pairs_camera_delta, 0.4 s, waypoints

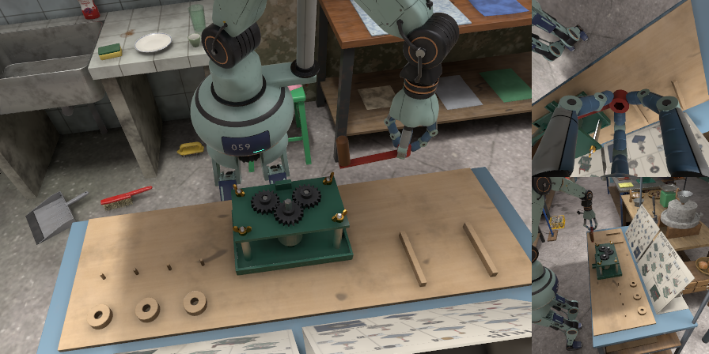R 305 -65 861, 8 67 73, 57 57 -59, 21, tips 0 -19 145, 15 9 143, -17 9 145. Base. Camera 795, -8 -67 -74

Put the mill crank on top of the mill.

position x=-82 y=+9 z=-48 rotation rx=+0.0 ry=+0.0 rz=-0.1 grip=-14 thumb thumb_x=+0 thumb_y=+18 thumb_z=-10 index index_x=-18 index_y=-11 index_z=-10 middle middle_x=+23 middle_y=-12 middle_z=-15 | base forward=+0 left=+0 turn_left=+0.0
